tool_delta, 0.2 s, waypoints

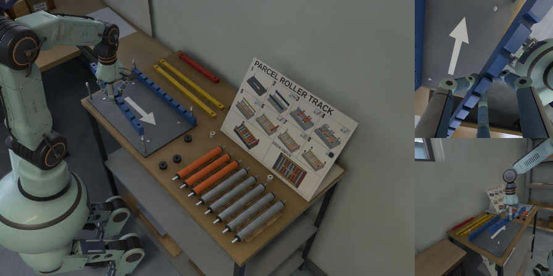R -329 958 1055, -4 100 -3, -83 -5 -56, 30, tips 0 -17 147, 23 12 147, -23 11 147. Base. Camera 1108, 0 75 66, 100 0 0

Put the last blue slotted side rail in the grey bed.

R502513513499501488485t500514494i496490497m503490497 B500500500
